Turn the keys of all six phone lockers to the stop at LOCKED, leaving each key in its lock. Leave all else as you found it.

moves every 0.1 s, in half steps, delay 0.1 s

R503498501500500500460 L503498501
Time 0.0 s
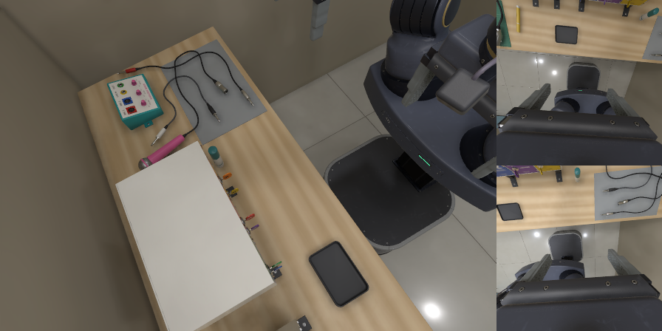C565 R515592366500600500453500588110e571542420 L556586300500600500452500588110e633540291

R500504496496498502460 L502498499
R497512488490494502460 L504496498
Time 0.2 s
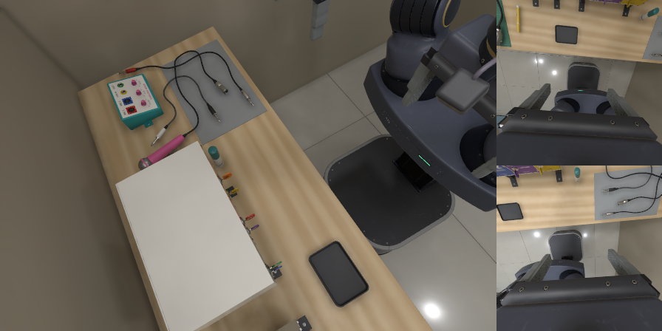C565 R515592366500600500452500588110e571542420 L556586300500600500452500588110e633540292

R487530475478490505500 L507492495
R478550460467486510460 L509488490
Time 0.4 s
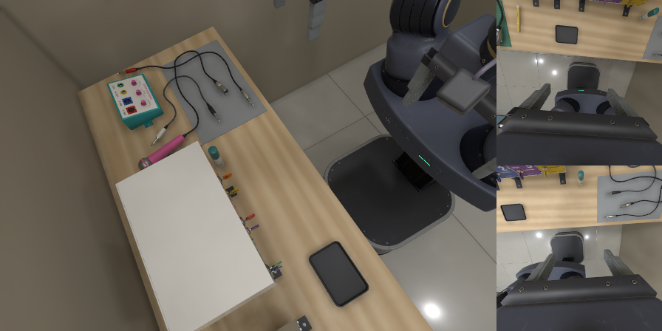C565 R514594364499600495450504586087e571542421 L556585300501600500452500588110e633540291

R467560451463488514460 L508486488
R462564449462492519466 L510484487
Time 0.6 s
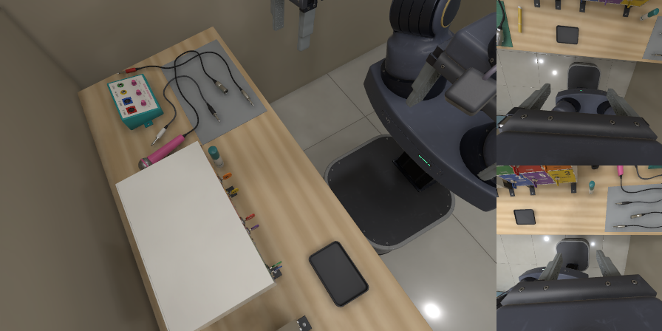C565 R511600359496598482445513583058e572542422 L557584298500600500452500588110e633540291

R457566451467496523500 L510484489
R455566452472500525500 L510484489
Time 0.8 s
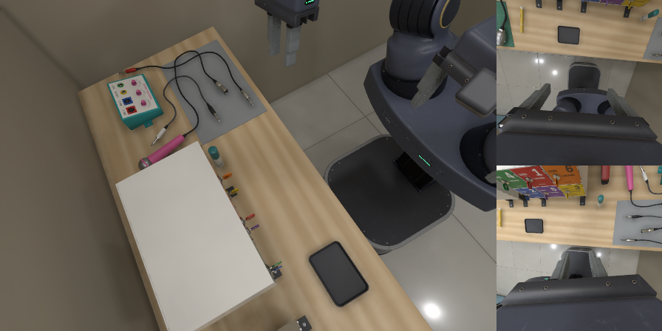C565 R507607354490595470442520579031e572542422 L558582297500600500452500588110e634540291

R454566455475504527500 L510486487
R457566456476506526500 L508486488
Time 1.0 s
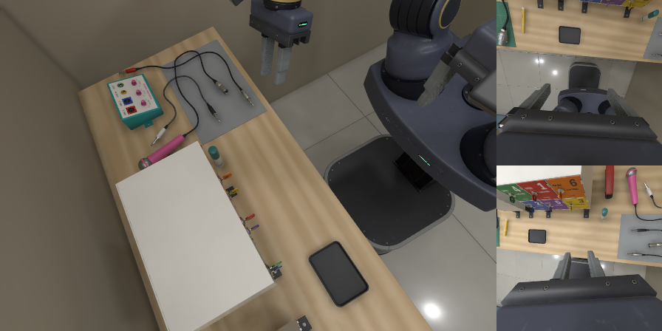C565 R502614349482590461441522578031e571542421 L559581296500600500453500588110e635540291

R460566459479508527500 L509486490
R464566457479508527500 L510484489
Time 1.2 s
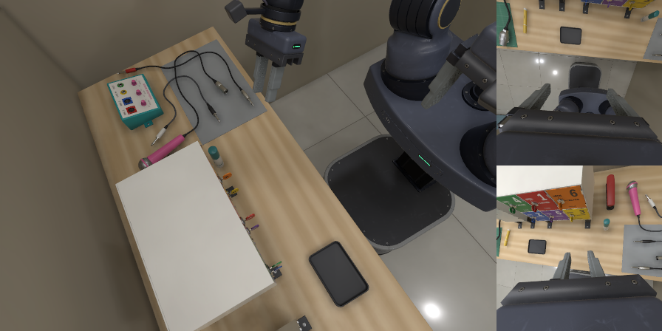C565 R497621344473585454441523577031e568542420 L559579294500600500452500588110e635540290

R469560459481508526500 L510484487
R473560457481508526500 L510484487
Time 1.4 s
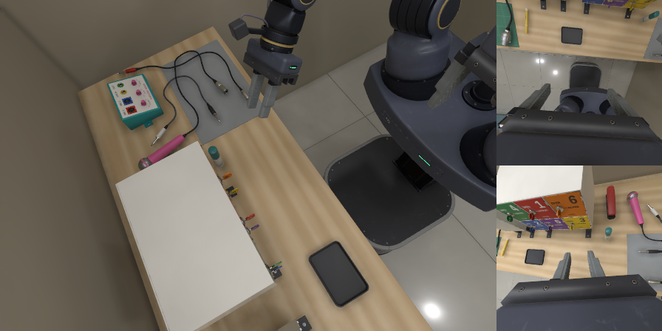C565 R493628340464578449441523577031e565543417 L560578293500600500453500588110e635540290

R478556455482508528500 L509488490
R484552453481508526500 L506492493
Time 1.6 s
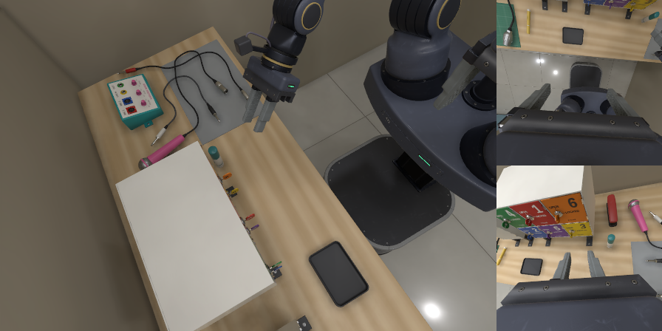C565 R490634335456571446441522578031e560544413 L561576292500600500452500588110e636540290

R489548450481508526500
R490546452483508525500 L502498499
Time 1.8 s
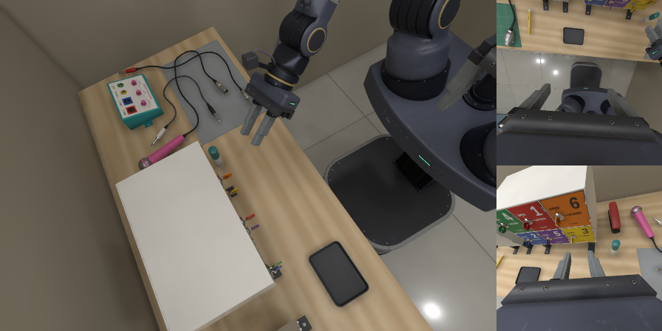C565 R488640330448563443441522578031e554545407 L561576291500600500452500588110e636540290

R492542453485508526500 L503498501
R493540455486510528500
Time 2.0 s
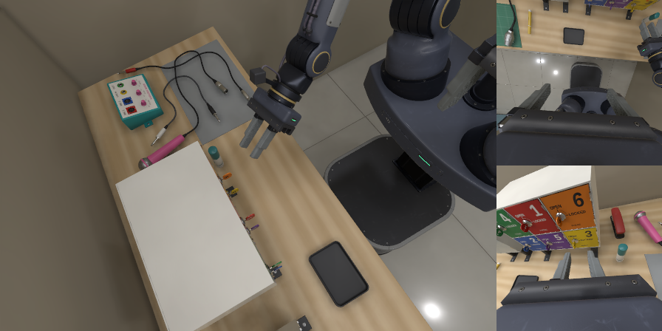C565 R487645325441555441441521578031e549548399 L561576291500600500452500588110e636540290

R493540459489512529500
R492540462491514530500
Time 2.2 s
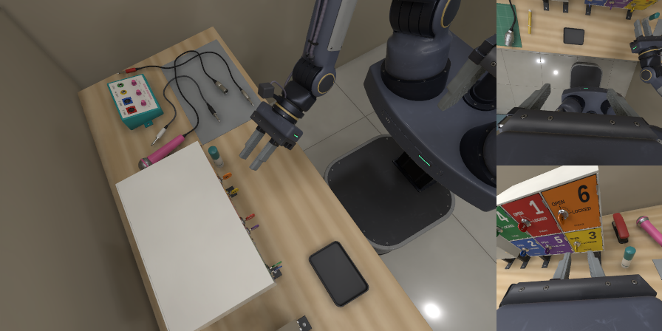C565 R486649320434546441442519579031e543552390 L561576291500600500452500588110e636540290

R491540465497516534500
R488542468504518538500
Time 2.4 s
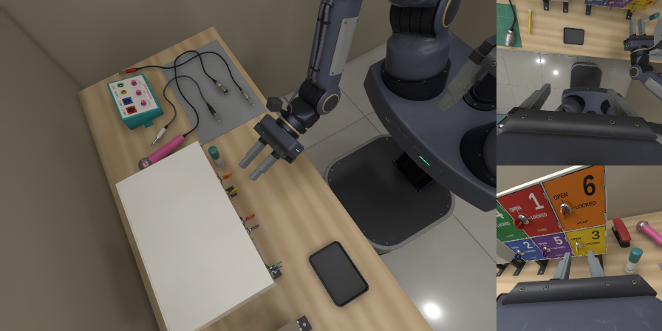C565 R485654316426537443445515582031e539557379 L561576291500600500452500588110e636540290

R484534474506516533500
R480522480504512524500
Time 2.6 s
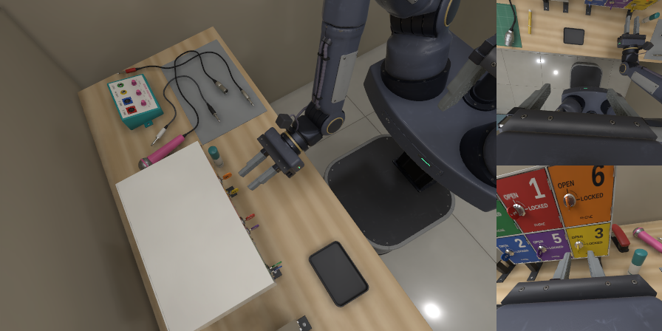C565 R484658313418527449449506586031e537565366 L561576291500600500452500588110e636540290

R478510484502508514500
R475502487
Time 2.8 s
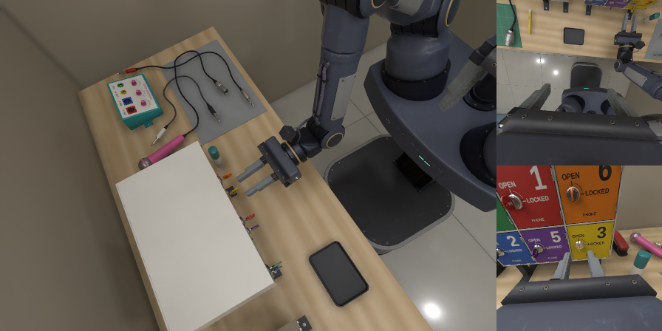C565 R481660311415522453452501588031e536571359 L561576291500600500452500588110e636540290

R477498488
R483498492
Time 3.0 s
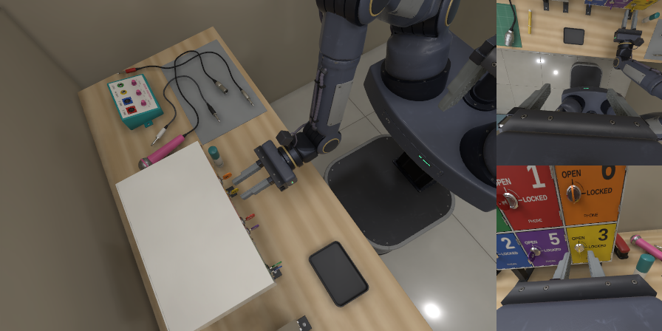C565 R478660309414521453452500588031e536573357 L561576291500600500452500588110e636540290

R489500496
hold
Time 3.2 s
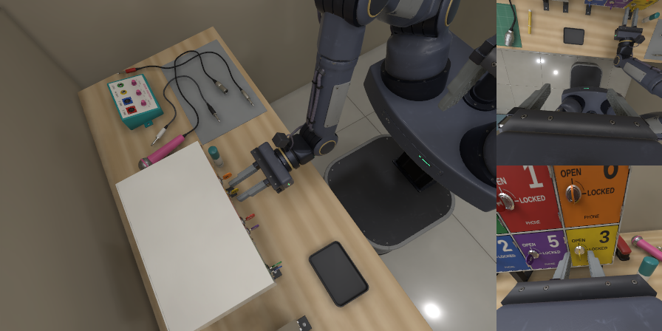C565 R477660308414521453452500588031e535573357 L561576291500600500452500588110e636540290

hold
R503498501
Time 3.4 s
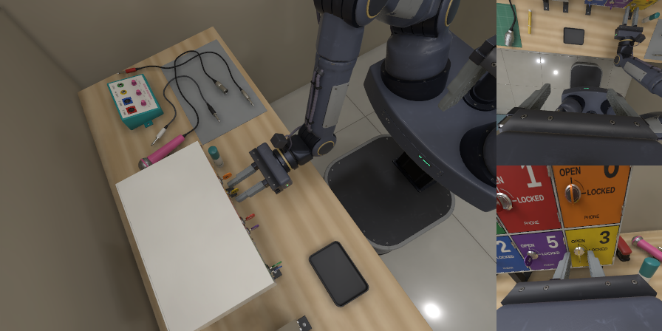C565 R476660308414521453452500588031e535573357 L561576291500600500452500588110e636540290

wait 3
R503496503 L503498503
hold
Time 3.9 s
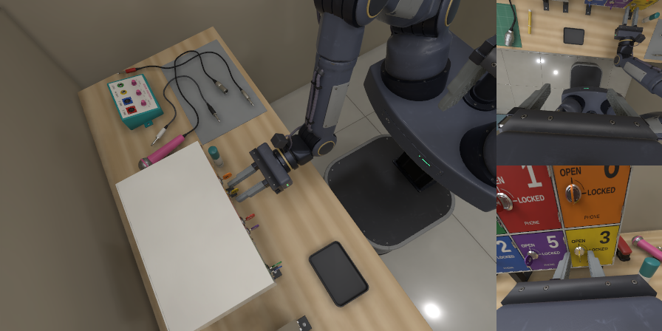C565 R476660308414521453452500588031e535573357 L561576291500600500452500588110e636540290

L503498503
hold
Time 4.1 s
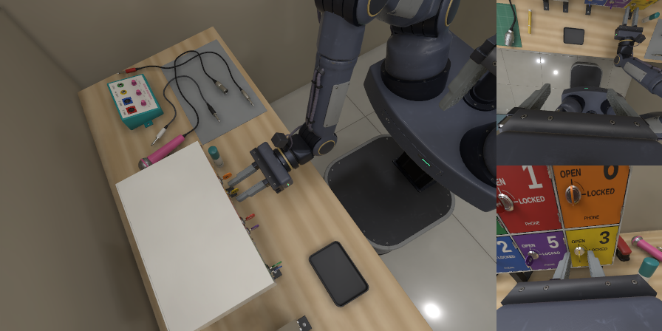C565 R477660308414521453452500588031e535573357 L561576291500600500452500588110e636540290

hold
R498500501
R497500499500500500468
R497498499
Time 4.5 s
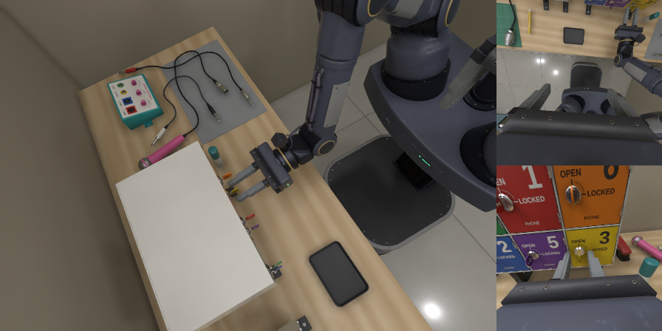C565 R476660308414521453452500588031e535573357 L561576291500600500452500588110e636540290

R500498500
hold
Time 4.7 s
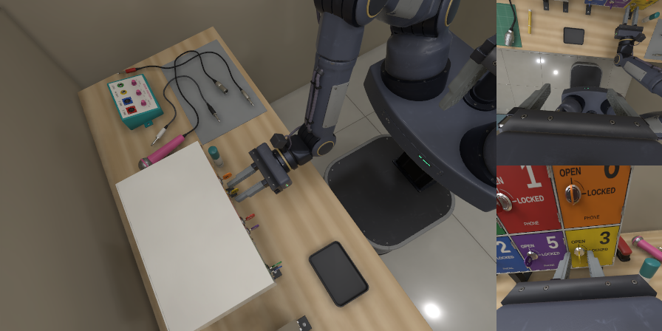C565 R476660308414521453452500588023e535573357 L561576291500600500452500588110e636540290

hold
hold
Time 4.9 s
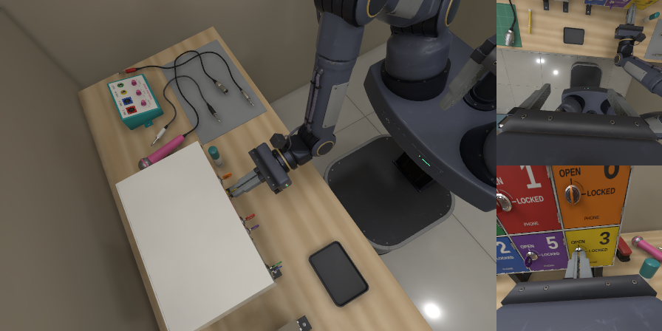C565 R476660308414521453452500588001e535573357 L561576291500600500452500588110e636540290

hold
hold
R502498499472500486500
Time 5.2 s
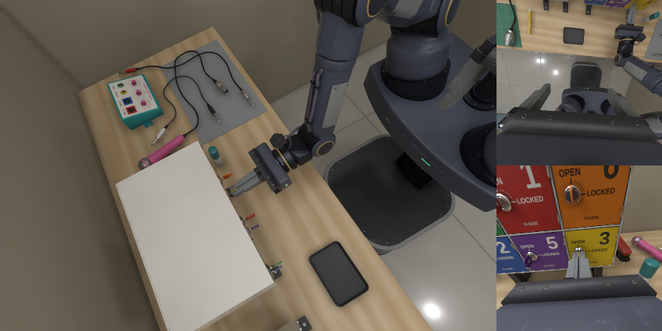C565 R476660308414521453453500588001e535573357 L561576291500600500452500588110e636540290

R502498499443500470500
R502498499421500458500
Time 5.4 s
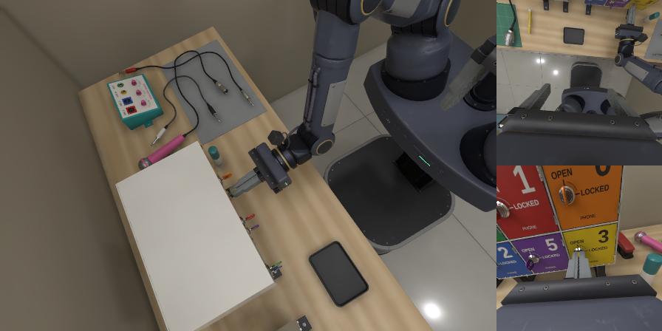C565 R476660308415520451453515587001e533574359 L561576291500600500452500588110e636540290

R502498499408500451500
R502498499403500449500
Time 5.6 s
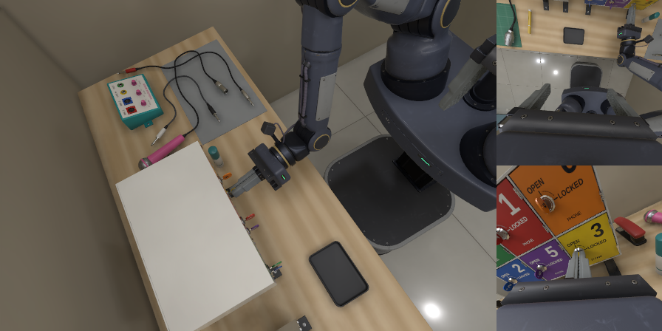C565 R476660308418518445458548577001e528576366 L561576291500600500452500588110e636540290

R502498499403500449500
R500498500408500451500
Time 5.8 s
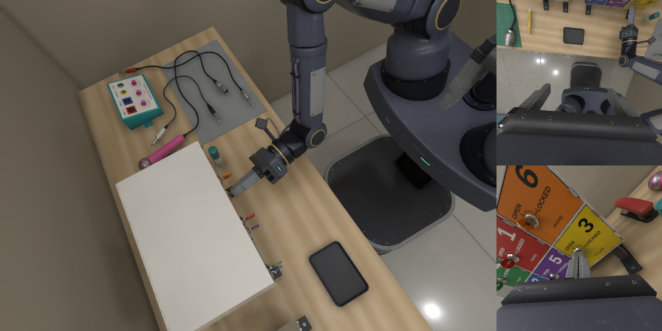C565 R476660307421512439470578555001e521580373 L561576291500600500452500588110e636540290

R500498500417500456500
R500498500434500464500
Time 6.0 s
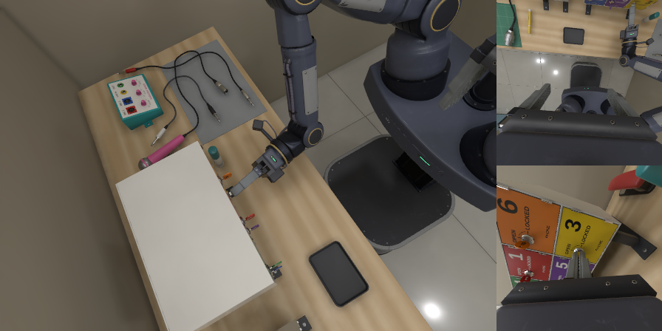C565 R476660307423506436486595526001e515586380 L561576291500600500452500588110e636540290

R501498502450500472500
R503498501466500482500
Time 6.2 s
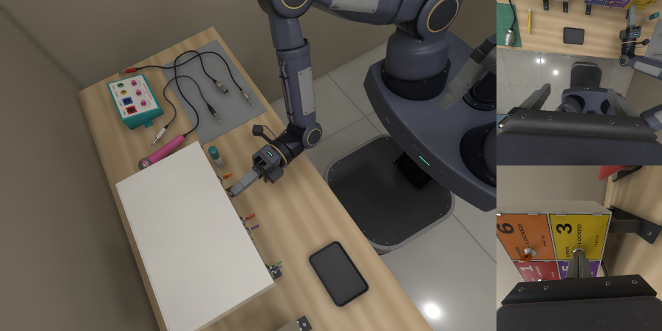C565 R476660307424501435498600504001e512592385 L561576291500600500452500588110e636540290

R503498501477500488500
R503498501489500494500
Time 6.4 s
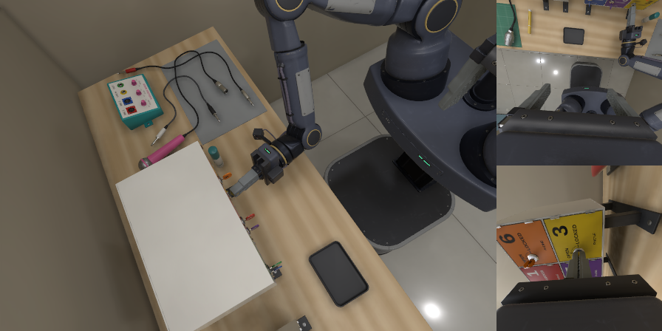C565 R476660307424498436503600493001e510595388 L561576291500600500452500588110e636540290

hold
hold
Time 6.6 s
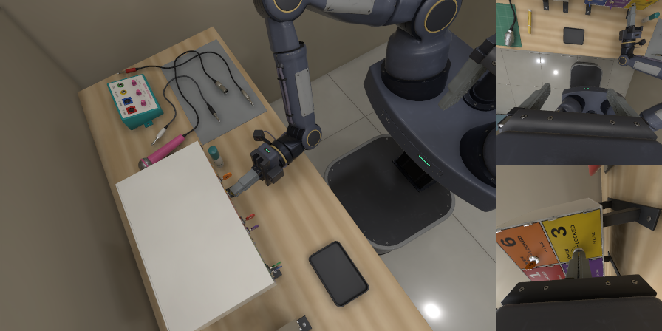C565 R476660307424498436505599490001e510597388 L561576291500600500453500588110e636540290

R503498501500500500525
hold
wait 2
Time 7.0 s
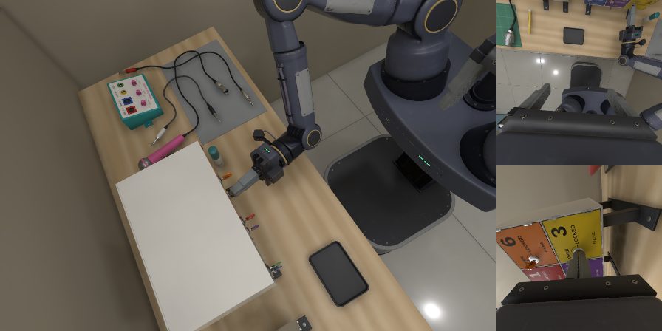C565 R476660307424498435505599490001e510597388 L561576291500600500453500588110e636540290

hold
R501500502
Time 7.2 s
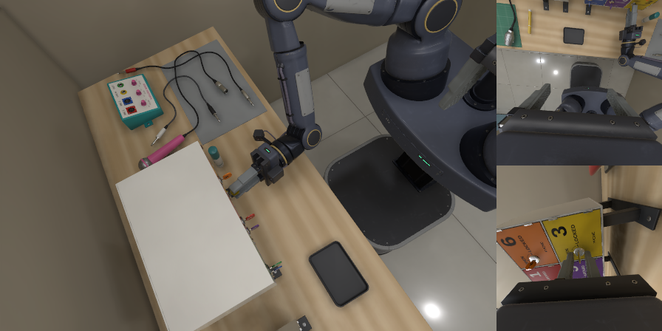C565 R476659307424498435505599490026e510597388 L561576291500600500452500588110e636540290

R509500505503500501500
R525500511508500503500
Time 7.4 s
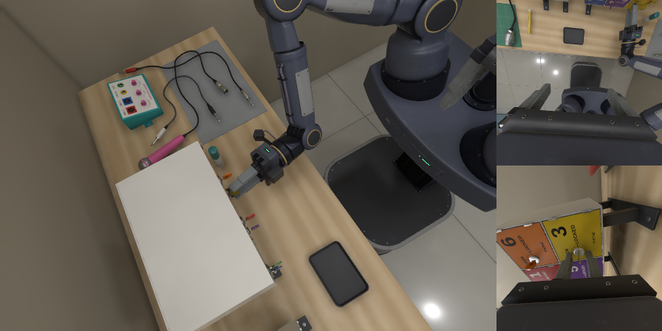C565 R476660308424498435505599490026e510597388 L561576291500600500452500588110e636540290

R539498509523500512500
R546498500544500525500e521462458
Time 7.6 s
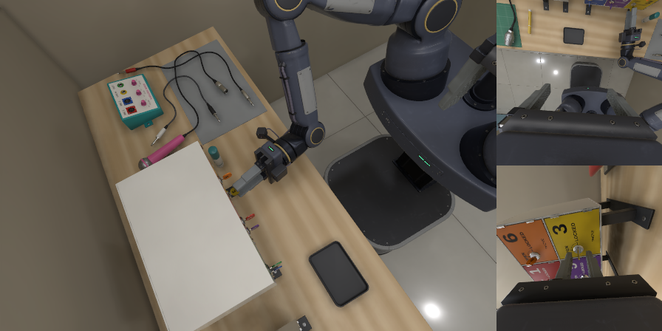C565 R479660309424499435503600495026e510596388 L561576291500600500452500588110e636540290

R548500479566500536500e535450430
R545500458584500546500e551442408
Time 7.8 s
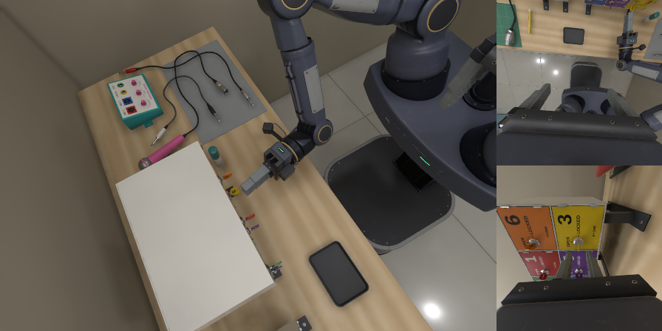C565 R484660308424503435493599513026e512592385 L561576291500600500452500588110e636540290

R541500445594502550500
R537500440597502551500
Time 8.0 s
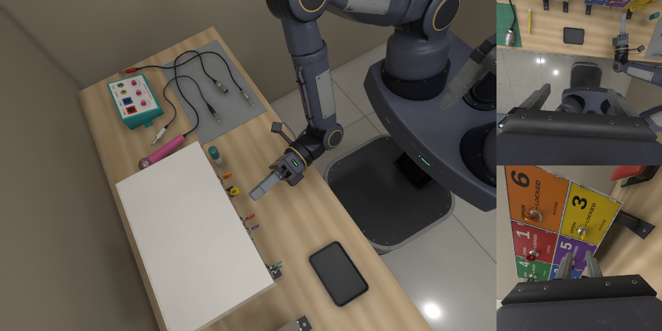C565 R489660303423510437476587543026e517586375 L561576291500600500452500588110e636540290

R528498440596502550500
R515498445591500547500
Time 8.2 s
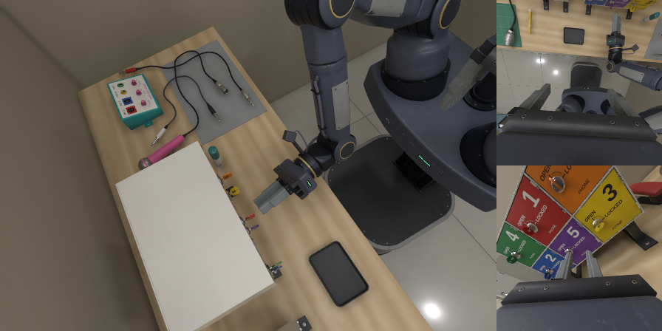C565 R492660297420516442462561570026e525581364 L561576291500600500452500588110e636540290

R499498457577500541500
R482500469559500531500
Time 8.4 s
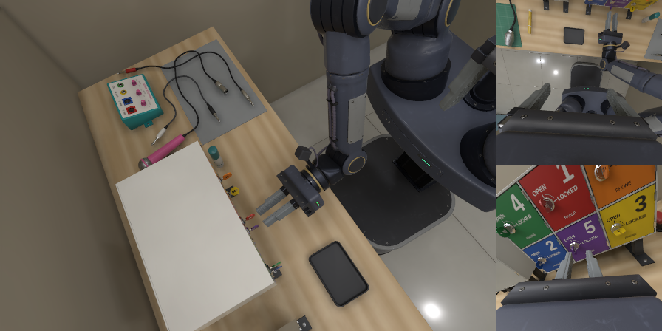C565 R493660291417519448454529584026e534577354 L561576291500600500452500588110e636540290

R474498476540502522500
R476498486523502512500
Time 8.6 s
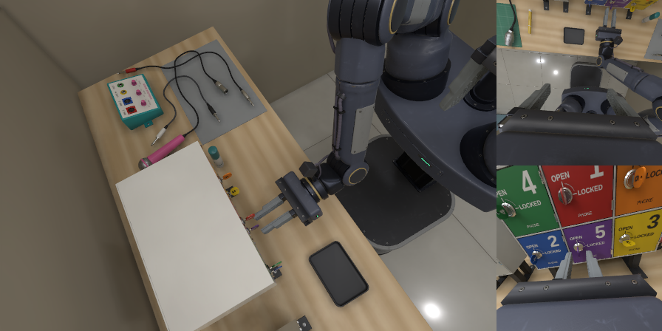C565 R490660288415520452453507588026e539577349 L561576291500600500452500588110e636540290

R486498493508500503474
hold
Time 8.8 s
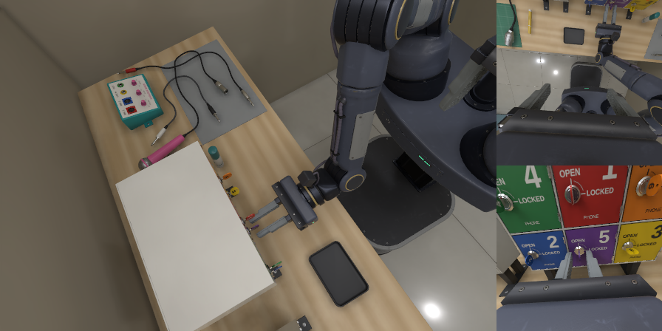C565 R488660286414521454453500588026e541577347 L561576291500600500452500588110e636540290

R499498503500500500500
hold
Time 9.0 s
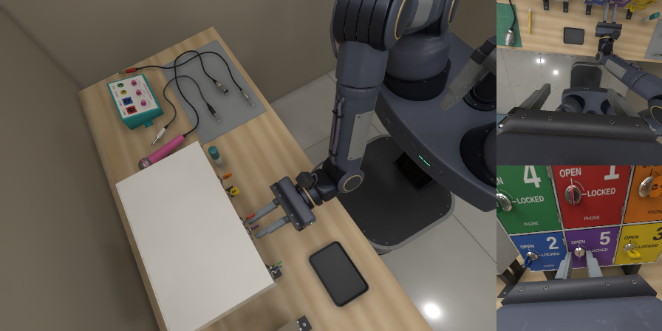C565 R488660286414521454453500588026e541577347 L561576291500600500452500588110e636540290

hold
R503498501
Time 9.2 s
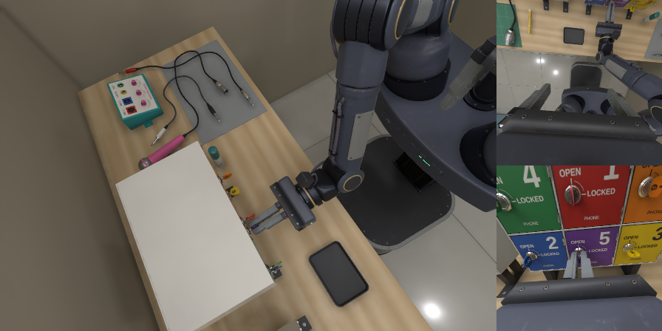C565 R488660286414521454453500588001e541577347 L561576291500600500452500588110e636540290

hold
hold
hold
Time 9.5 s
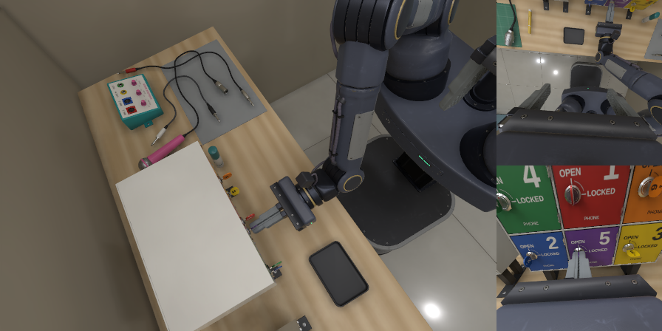C565 R488660286414521454453500588001e541577347 L561576291500600500452500588110e636540290

hold
R502498499472500486500
R500498500441500469500
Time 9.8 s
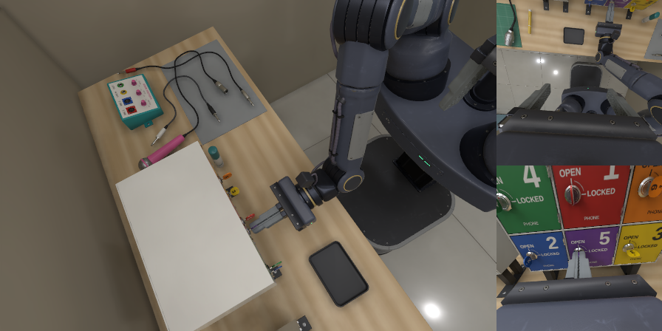C565 R488660286414521454453502588001e541577347 L561576291500600500453500588110e636540290

R502498499420498457500
R502498499409500453500
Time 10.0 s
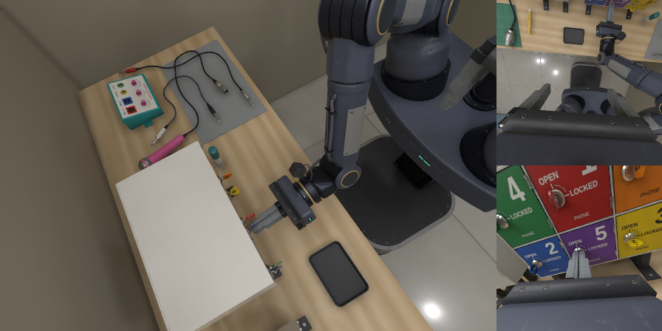C565 R488660286417520448455531584001e536578351 L561576291500600500453500588110e636540290

R502498499403500449500
R502498499402500447500
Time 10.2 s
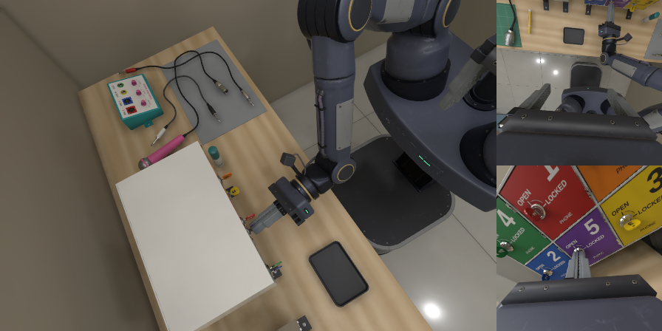C565 R488660286420516442463564568001e529582356 L561576291500600500452500588110e636540290

R500498500408500449500
R500498500417500456500
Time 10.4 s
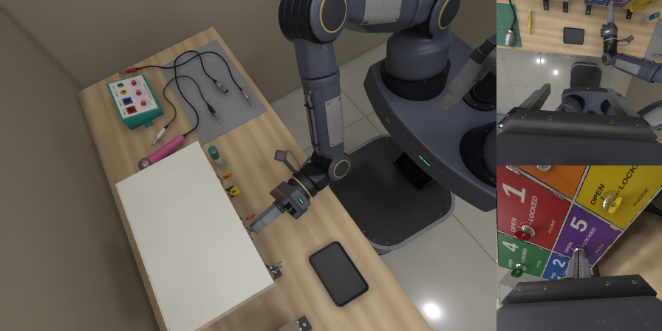C565 R488660286423509437478589541001e522587362 L561576291500600500452500588110e636540290

R500498500434500464500
R501498502451500473500
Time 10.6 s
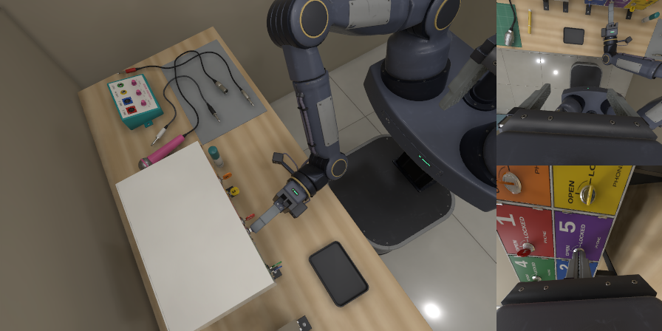C565 R488660286424503436493599513001e517594367 L561576291500600500452500588110e636540290

R501498502466500482500
R501498502477500488500
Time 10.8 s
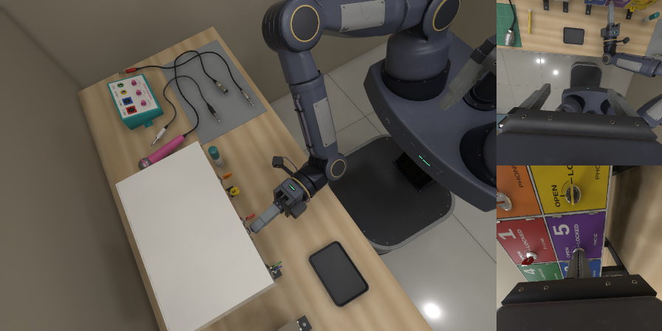C565 R488660286424499435501600497001e514599369 L561576291500600500452500588110e636540290

hold
R501500502497500497500
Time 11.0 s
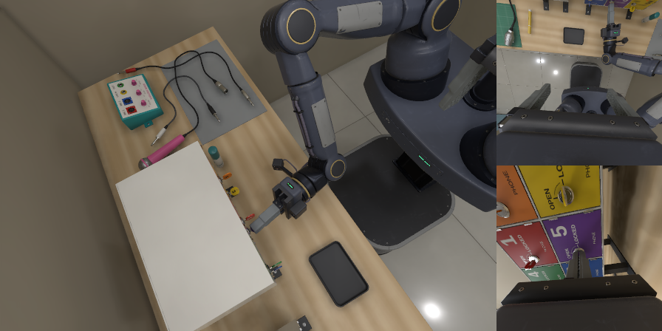C565 R488660286424498435505599490001e513601370 L561576291500600500452500588110e636540290

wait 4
R501500502500500500525
hold
hold
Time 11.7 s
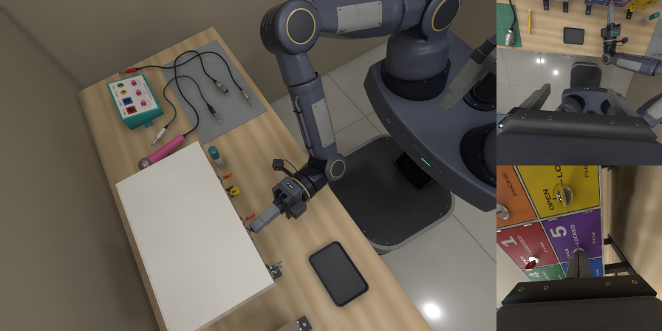C565 R488660286424498435505599490001e513602371 L561576291500600500452500588110e636540290

hold
hold
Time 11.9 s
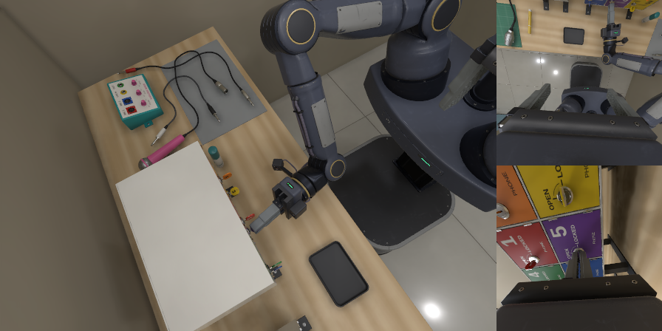C565 R488660286424498435505599491011e513602370 L561576291500600500452500588110e636540290

hold
R511496504503500501500
